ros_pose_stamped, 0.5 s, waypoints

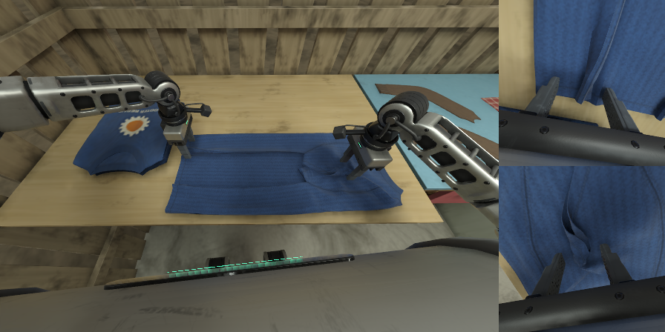R 344 -330 839, 0 0 -100, 100 -9 0, 52. L 484 158 828, 0 1 -100, -100 9 0, 64. Base. Head -6 57. Camera 109 -7 1263, 54 -5 -84, -10 -99 0
right_pose: {position: {x: 0.3444, y: -0.3297, z: 0.8386}, orientation: {x: 0.737, y: 0.676, z: 0.002, w: 0.001}}
right_gripper: {position: 0.0523}
left_pose: {position: {x: 0.4842, y: 0.1581, z: 0.8278}, orientation: {x: -0.675, y: 0.738, z: 0.002, w: 0.001}}
left_gripper: {position: 0.0639}
base: {forward: 0.0000, left: 0.0000, turn_left: 0.000}
head: {pan: -0.100, tilt: 1.000}

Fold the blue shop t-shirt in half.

right_pose: {position: {x: 0.3101, y: -0.3261, z: 0.8394}, orientation: {x: 0.737, y: 0.676, z: 0.002, w: 0.001}}
left_pose: {position: {x: 0.4232, y: 0.1641, z: 0.8266}, orientation: {x: -0.677, y: 0.736, z: -0.001, w: -0.001}}
base: {forward: 0.0001, left: 0.0000, turn_left: 0.000}
head: {pan: -0.100, tilt: 0.998}
